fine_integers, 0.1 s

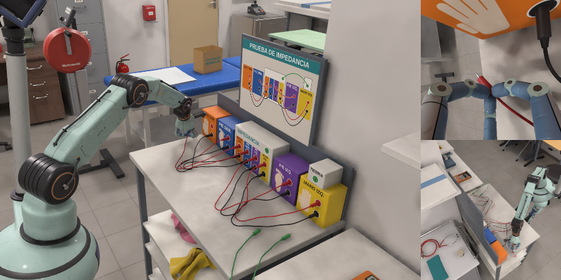R 615 431 891, 32 38 -86, -55 -67 -50, 5, tips 0 -11 130, 10 4 132, -8 4 132. Camera -59 -963 1677, 44 77 -47, 87 -49 1
61487,43057,89149,-24798,8959,-2457,476,0,-1133,13024,989,429,13224,-830,355,13233

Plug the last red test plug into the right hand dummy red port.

61398,42933,89473,-24310,9036,-2188,0,0,-1026,12984,396,184,12842,-233,174,12843
